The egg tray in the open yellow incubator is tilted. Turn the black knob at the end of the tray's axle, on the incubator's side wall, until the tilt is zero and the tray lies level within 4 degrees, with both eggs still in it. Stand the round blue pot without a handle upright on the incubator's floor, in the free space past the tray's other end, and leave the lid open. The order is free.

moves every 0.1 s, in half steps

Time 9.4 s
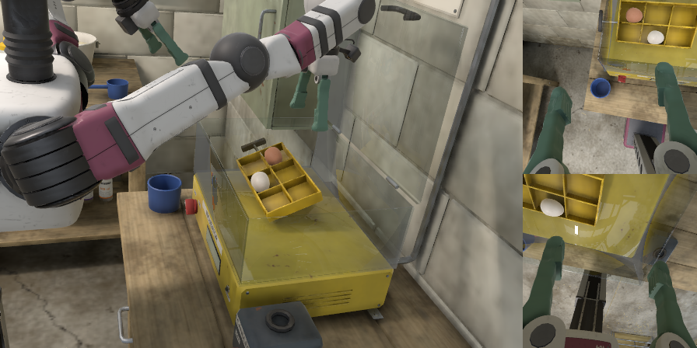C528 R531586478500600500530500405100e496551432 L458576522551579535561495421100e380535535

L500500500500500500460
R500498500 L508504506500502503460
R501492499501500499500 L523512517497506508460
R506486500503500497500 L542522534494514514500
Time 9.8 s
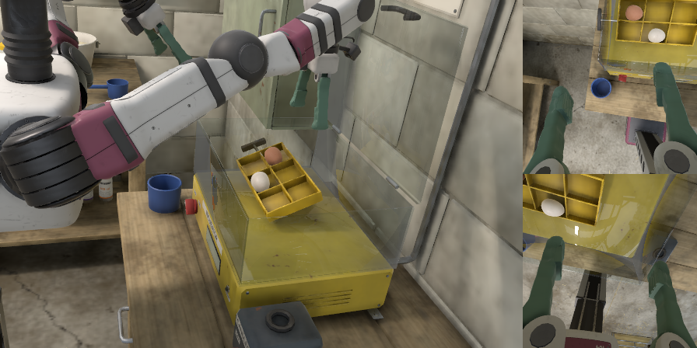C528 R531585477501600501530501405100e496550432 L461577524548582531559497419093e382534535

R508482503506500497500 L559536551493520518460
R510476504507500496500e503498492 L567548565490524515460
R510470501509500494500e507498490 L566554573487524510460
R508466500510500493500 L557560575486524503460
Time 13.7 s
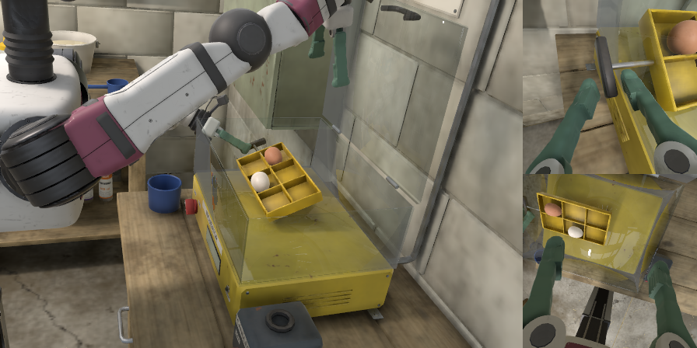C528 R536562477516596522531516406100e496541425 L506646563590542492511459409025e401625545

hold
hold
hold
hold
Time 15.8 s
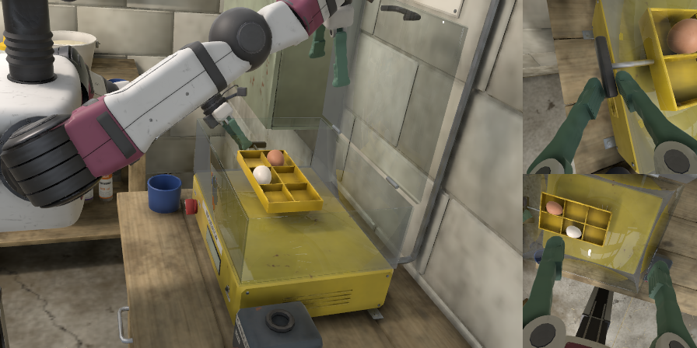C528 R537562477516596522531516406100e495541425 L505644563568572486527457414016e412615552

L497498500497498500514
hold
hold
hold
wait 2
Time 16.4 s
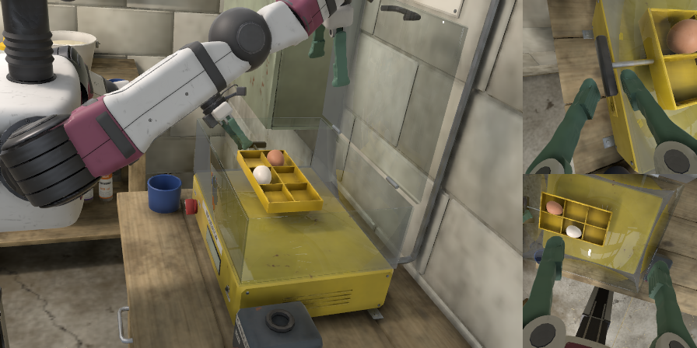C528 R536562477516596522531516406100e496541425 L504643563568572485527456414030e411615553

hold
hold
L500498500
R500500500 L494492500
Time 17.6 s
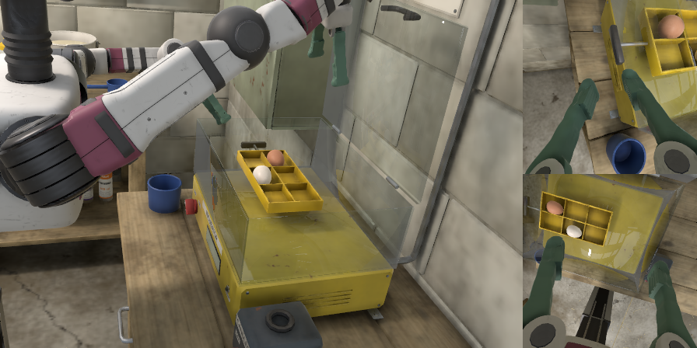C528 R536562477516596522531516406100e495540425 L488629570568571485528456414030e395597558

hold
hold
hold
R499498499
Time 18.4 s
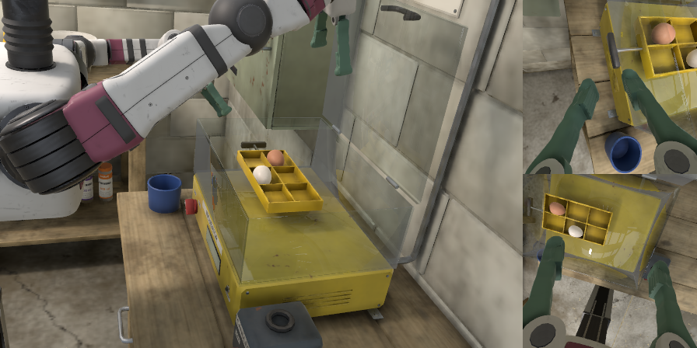C528 R537555477516596522531516406100e495535425 L489622570568572485528456415030e395591558

R499446499e479428501 L499446499e500450500
R497448500e489442500 L499450499e500454500
R499454501e500456500 L500456500e500458500
R501460501e506464500 L500460500e500460500
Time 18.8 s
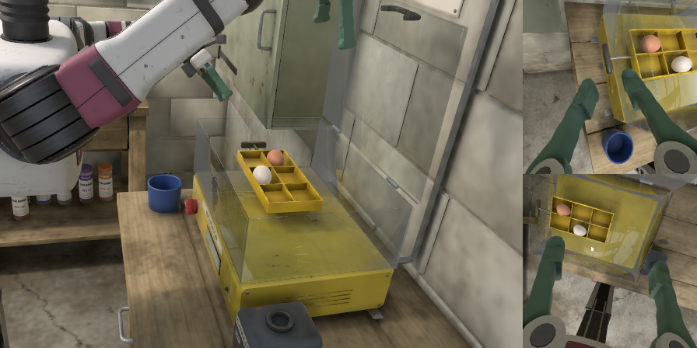C528 R536544477516596522531516406100e493522425 L488611570568571485528456414030e395580558

R504468501e520486500 L503468500e499466499
R503480500e524504499 L501480499e500478497
Re511506500
L500500500
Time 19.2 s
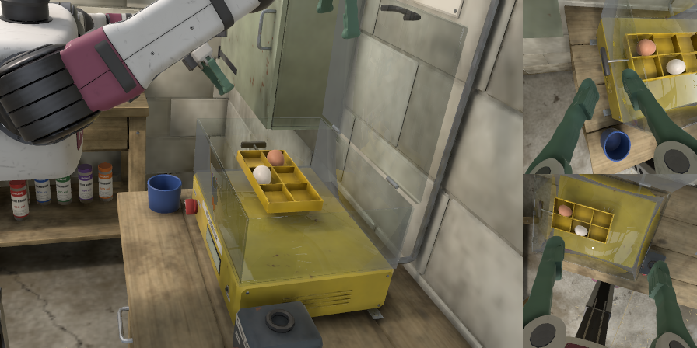C528 R537541477516596522531516406100e496520425 L489608570568572485528456414030e395575558

hold
hold
hold
L489506503507498507540
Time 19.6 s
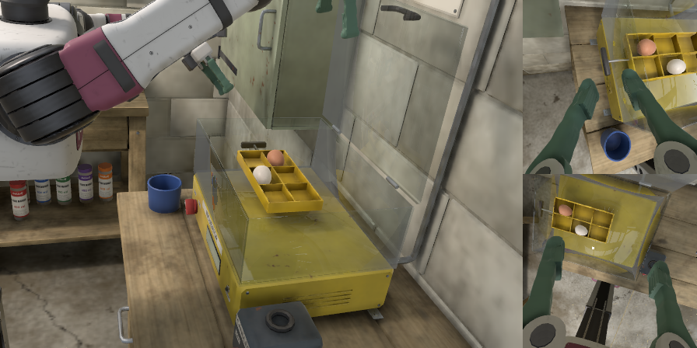C528 R536541477516596522531516406100e496520425 L488608570568572486528457414030e395575558

L477518506514494514540
L460530508522488523540
L445540510530486530540
L431548507534490531540
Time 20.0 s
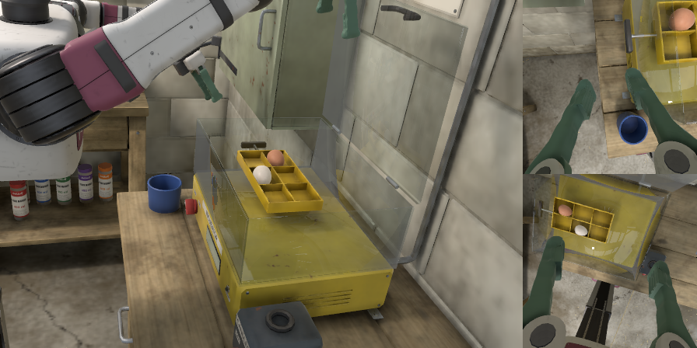C528 R536541477516596522531516406100e496520425 L478616572554584506541480411042e391567558

L422556501537494531540
L418562488537500529540
L418566474532506524540
L427570457524512516536
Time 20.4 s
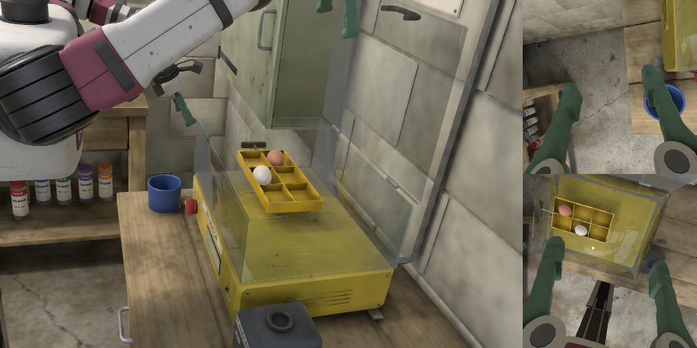C528 R536541477516596522531516406100e496520425 L461631568538588528541512409078e386558557

L437572444514514506500
L450572432501512496500
L461572423494508489500
L471566419490502482500
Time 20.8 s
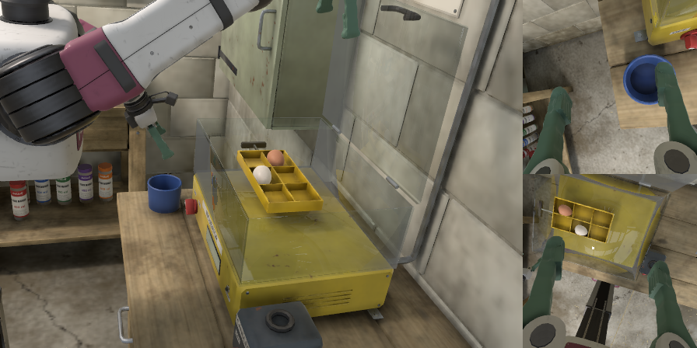C528 R536541477516596522531516406100e496520425 L451647552545585526534510407100e377569553

L478558421489496480500
L483544435490496484500
L489530455493496490500
L496514476
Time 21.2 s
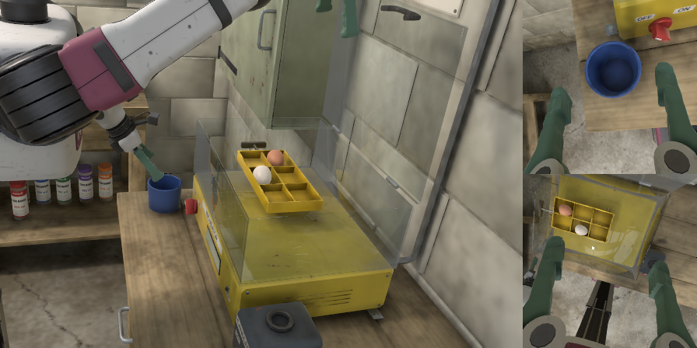C528 R536541477516596522531516406100e496520425 L447656540554581523538501408100e365585541

L500504494499500499500
hold
hold
L503508503
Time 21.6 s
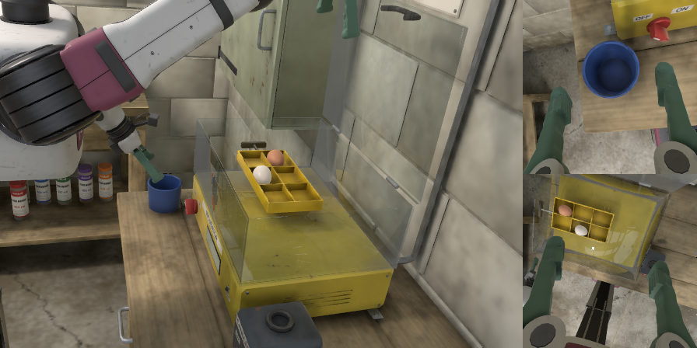C528 R536541477516596522531516406100e496520425 L448656540554581522538500407100e364586540

L508518506
L516530507
L518538507
L518536507
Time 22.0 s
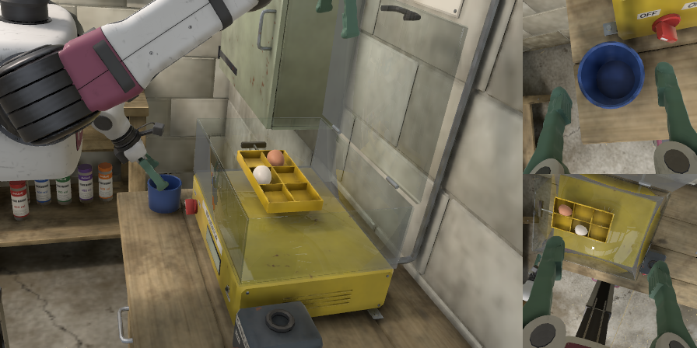C528 R536541477516596522531516406100e496520425 L451663542554581522538500407100e365595535

L518532507
L514528506
L513524504
L508520503
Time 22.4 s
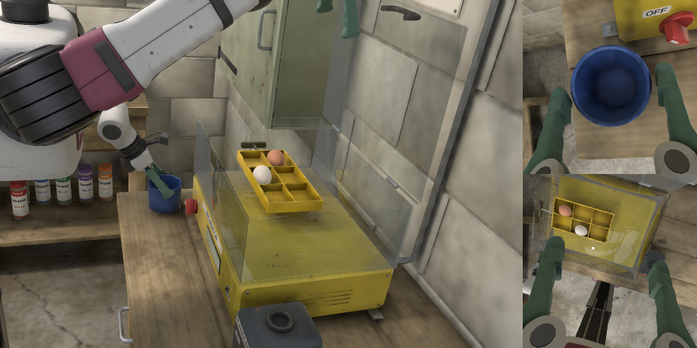C528 R536541477516596522531516406100e496520425 L454669543554581522538500407100e368603530

L506514503
hold
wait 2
L500500500500500500460
L501500499500500500460
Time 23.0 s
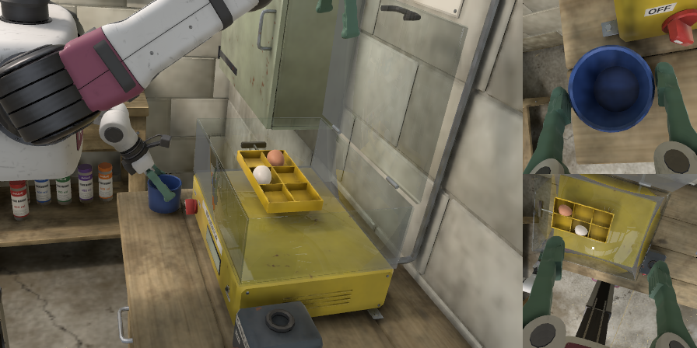C528 R536541477516596522531516406100e496520425 L455671543554581522538500407100e368605529

L501500499500500500460
hold
L500500500500500500460
L500500500500500500490
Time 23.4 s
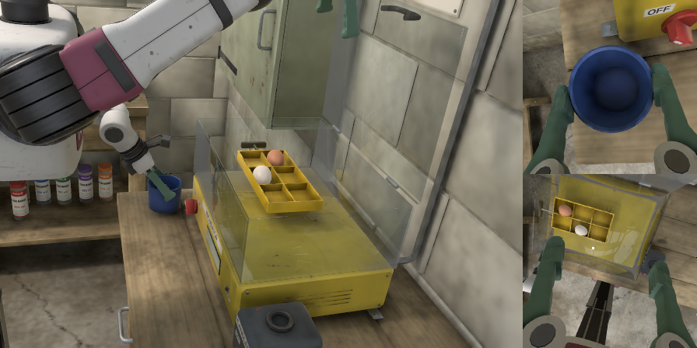C528 R536541477516596522531516406100e496520425 L455671543554581522538500407090e368606529

L500500500500500500490
L500500500500500500490
L499492499
L499476493499504501500
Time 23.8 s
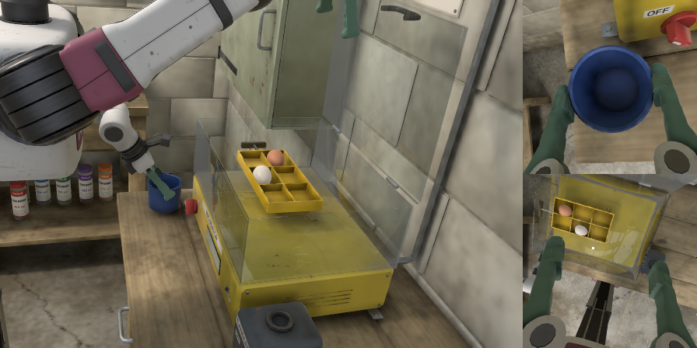C528 R536541477516596522531516406100e496520425 L455669543554581522537500407089e368605530

L497464483500512500500
L495458469500520500500
L493456456500528500500
L492458449499534499500
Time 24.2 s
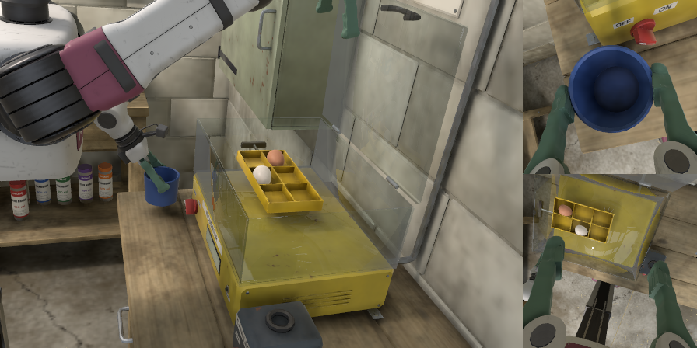C528 R536541477516596522531516406100e496520425 L454660535557581512521500402089e366597535

L493462448499536499500
L495466449499536499500
L496468448500536497500
L496468448501536499500
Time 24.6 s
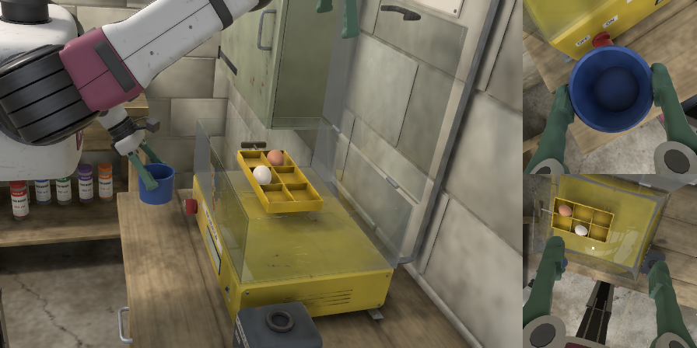C528 R536541477516596522531516406100e496520425 L452653524559581496493500400089e364590538

L498468449500536500500
L498466449499536499500
L500462449499536499500
L502460451499536499500
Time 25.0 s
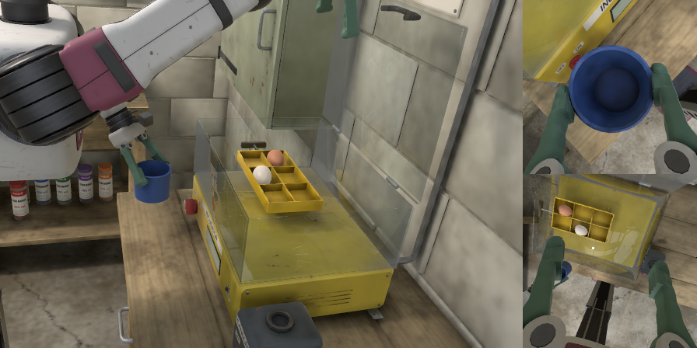C528 R536541477516596522531516406100e496520425 L452645513556580480466500406089e365587541

L505456451499536499500
L506450452500536500500
L514438455499534499500
L522424456499534499500
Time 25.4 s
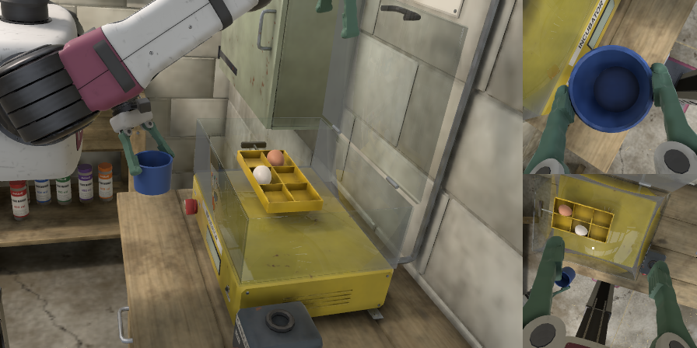C528 R536541477516596522531516406100e496520425 L454632502549580466442500418089e372584547

L529414461499532499500
L537408469497528500500
L547406476497522500500
L554408483497516497500
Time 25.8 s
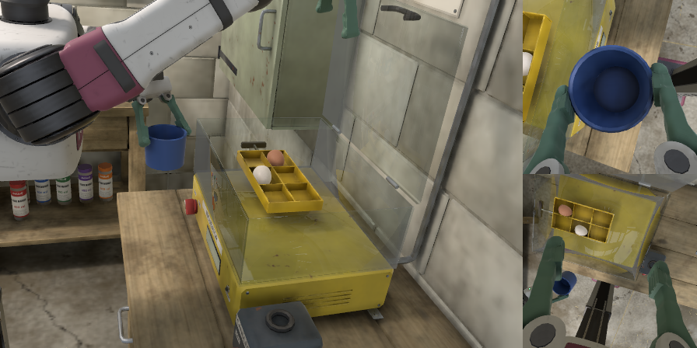C528 R536541477516596522531516406100e496520425 L463612496541580456427500431089e391582555

L562414486497512497500
L572418488499510499500
L582430486499508499500
L592444482499504499500
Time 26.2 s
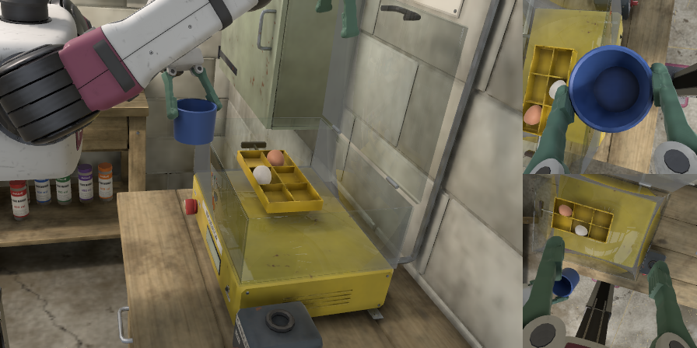C528 R536541478516596522531516406100e496520425 L479595494538579452422500438089e423592552

L599462478499502499500
L603480471497502497500
L602498467
L601514465500500497500
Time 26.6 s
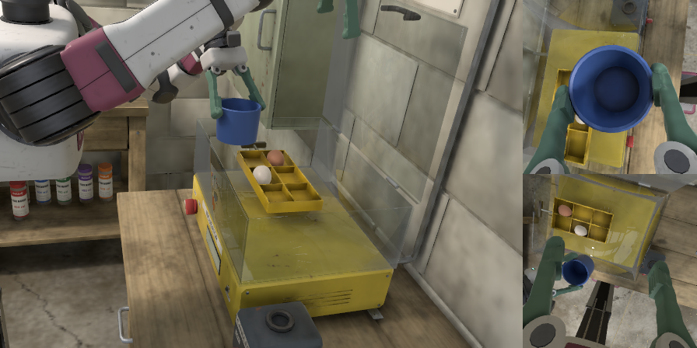C528 R537541477516596522531516406100e496520425 L501592487537578450420499440089e450597536

L598526465500500497500
L596536467500500497500
L596544467500500497500
L594548467500500497500
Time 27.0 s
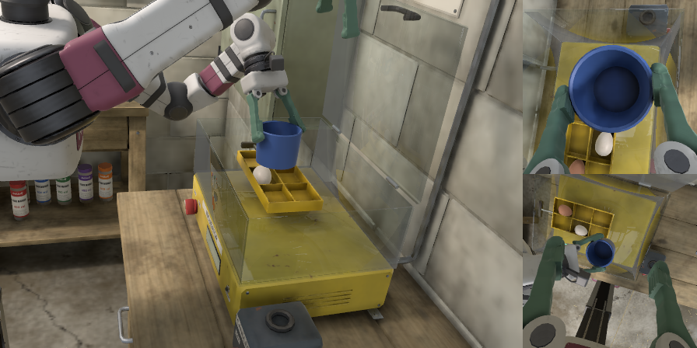C528 R536541477516596522531516406100e496520425 L522600479536578448419499442089e462601520

L589552468
L588558469
L584560474501500499500
L577562478504500501500
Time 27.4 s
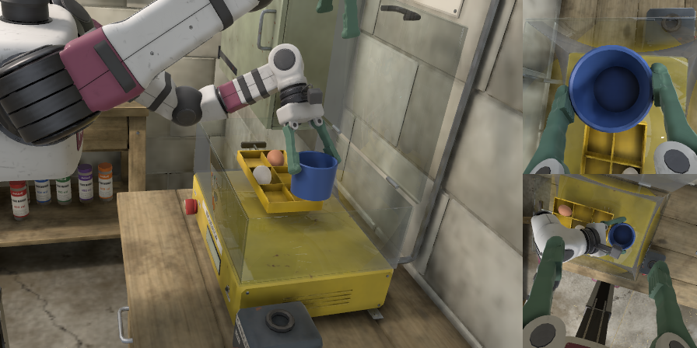C528 R536541477516596522531516406100e496520425 L541612472535578448418499443089e468599509

L564566485
L551568492506498500500
L535566499507498501500
L520562503
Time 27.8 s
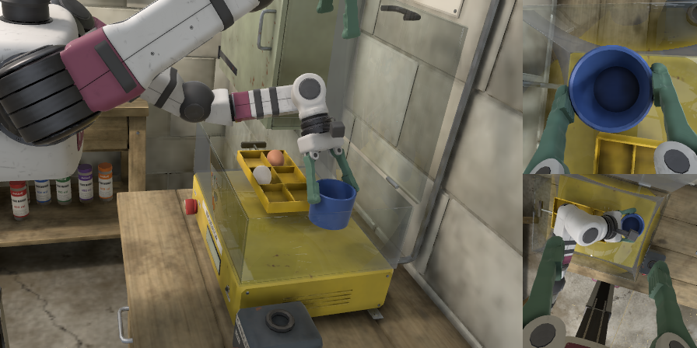C528 R537541477516596522531516406100e496520425 L550625470533581451418499443089e473593503

L510552504503498500500
L506538506503498500500
L503522503
L500510503
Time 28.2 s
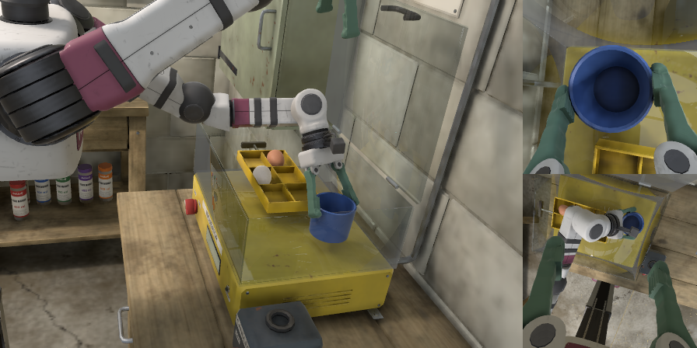C528 R536541477516596522531516406100e496520425 L552632470534581452418500443089e474594502

hold
hold
hold
L500508500
L500518500
